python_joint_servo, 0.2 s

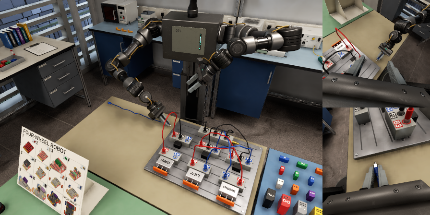R joints 59 30 -86 96 -38 -8 58, 500 -17 16, 11 70 -71, 99 -16 0, 12. L joints 113 48 -107 125 -37 4 -75, 500 118 314, 26 -66 -71, -93 -37 0, 64. Torso joints 813. Base. Camera 1432 354 940, -72 -31 -62, -37 93 -4
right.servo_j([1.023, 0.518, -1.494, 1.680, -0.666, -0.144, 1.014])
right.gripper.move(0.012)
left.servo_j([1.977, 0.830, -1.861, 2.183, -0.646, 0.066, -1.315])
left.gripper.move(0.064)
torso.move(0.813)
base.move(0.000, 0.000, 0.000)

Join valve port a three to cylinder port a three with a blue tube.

right.servo_j([1.034, 0.522, -1.489, 1.695, -0.678, -0.148, 1.030])
right.gripper.move(0.000)
